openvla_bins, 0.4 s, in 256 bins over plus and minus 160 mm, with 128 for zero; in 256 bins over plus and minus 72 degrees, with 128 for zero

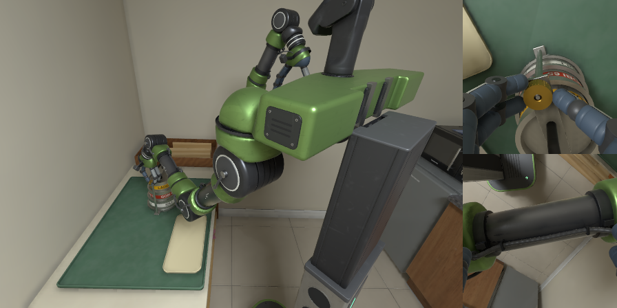R 227 -235 831, -3 88 48, -66 -37 65, 126, tips 0 -75 146, 12 74 147, -12 74 147. L -394 131 1099, -2 88 48, -89 -24 39, 23, tips 0 20 145, 12 -19 147, -12 -20 147. Base. Camera 1697, 3 -88 -48

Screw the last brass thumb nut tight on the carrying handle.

128 128 128 128 128 128 255 128 128 128 128 128 128 128 128 128 128 128 127 129 68 95 46 128 128 128 128 127 128 128 128 128 128 128 128
